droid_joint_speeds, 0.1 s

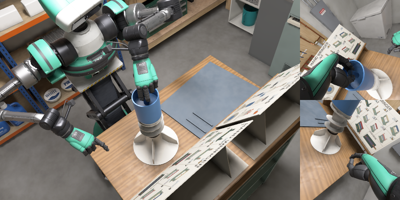R joints 72 87 -63 126 -95 58 -169, 436 -266 1031, 0 0 -100, 87 49 0, 0, tips 33 78 94, 29 110 121, 5 41 64, -10 38 59, -22 38 55. L joints 117 25 -81 87 88 -79 35, 518 -18 1237, 2 1 -100, -87 50 -1, 12, tips 15 -33 124, 25 -59 125, 6 -61 125, -10 -42 56, -22 -42 51. Torso joints 285. Base. Camera 1040 -304 1964, -53 31 -79, 63 77 -12

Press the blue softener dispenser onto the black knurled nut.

[0.00, 0.00, 0.00, 0.00, 0.00, 0.00, 0.00, 1.00, 0.000, 0.000, 0.000, 0.000, 0.000, 0.000, 0.000, 0.000, 0.000, 0.000, 0.000, 0.000, 0.000, 0.000, 0.000, 0.02, 0.00, -0.10, 0.04, 0.01, 0.09, 0.04, 1.00, 0.000, 0.000, 0.000, 0.000, 0.000, 0.000, 0.000, 0.000, 0.000, 0.000, 0.000, 0.000, 0.000, 0.000, 0.000, -0.001, 0.000, 0.000, 0.00]
